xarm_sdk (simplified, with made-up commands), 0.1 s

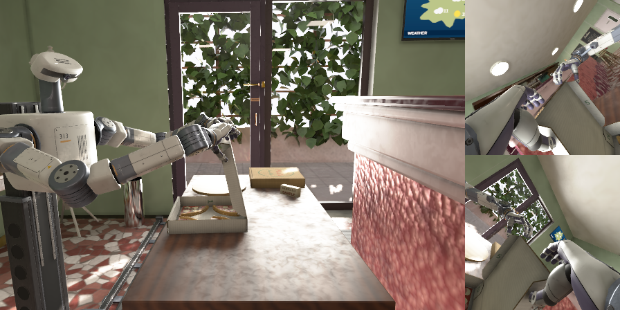R 688 75 1115, 23 73 -64, -4 67 74, 71, tips 13 2 124, 21 87 125, 4 88 125, -12 88 122, -28 91 109. L 619 277 1117, 63 -46 -62, -36 54 -76, 72, tips 12 -1 124, 21 -88 126, 4 -88 125, -13 -88 121, -27 -88 110. Base. Camera 1012 -927 1282, -28 94 -18, 96 29 -1
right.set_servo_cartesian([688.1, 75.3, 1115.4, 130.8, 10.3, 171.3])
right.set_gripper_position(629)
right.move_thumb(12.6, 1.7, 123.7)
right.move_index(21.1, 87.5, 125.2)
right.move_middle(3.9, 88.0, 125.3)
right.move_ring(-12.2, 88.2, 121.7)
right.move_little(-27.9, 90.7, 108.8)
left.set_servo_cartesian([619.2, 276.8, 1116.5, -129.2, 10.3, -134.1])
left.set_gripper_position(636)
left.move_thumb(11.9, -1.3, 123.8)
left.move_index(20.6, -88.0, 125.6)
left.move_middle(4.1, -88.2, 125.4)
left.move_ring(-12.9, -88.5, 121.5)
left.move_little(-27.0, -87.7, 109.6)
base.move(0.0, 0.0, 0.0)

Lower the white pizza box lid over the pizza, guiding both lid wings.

right.set_servo_cartesian([671.3, 75.4, 1106.8, 129.2, 12.4, 173.0])
right.set_gripper_position(490)
right.move_thumb(15.3, 7.1, 124.7)
right.move_index(21.2, 87.7, 125.2)
right.move_middle(3.7, 88.2, 125.4)
right.move_ring(-12.2, 88.4, 121.5)
right.move_little(-27.9, 90.9, 108.9)
left.set_servo_cartesian([605.0, 265.4, 1106.9, -127.8, 11.8, -135.9])
left.set_gripper_position(491)
left.move_thumb(16.9, -8.3, 124.8)
left.move_index(20.5, -88.2, 125.6)
left.move_little(-27.3, -90.1, 108.5)
base.move(-0.1, 0.2, 0.0)
